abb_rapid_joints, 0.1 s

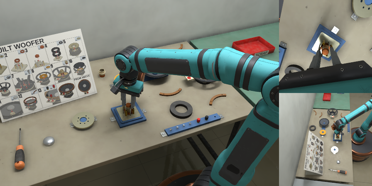R joints -38 -13 125 0 69 75, 404 267 68, 0 0 -100, 60 80 0, 30. Camera -450 467 901, 72 -21 -66, -25 -97 3
MoveAbsJ [-37.8,-13.5,124.7,0.0,68.7,74.6], vmax, fine, tool0;
g_MoveTo 30.0;

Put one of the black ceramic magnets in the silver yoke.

MoveAbsJ [-36.8,-14.7,123.7,0.0,70.9,73.6], vmax, fine, tool0;
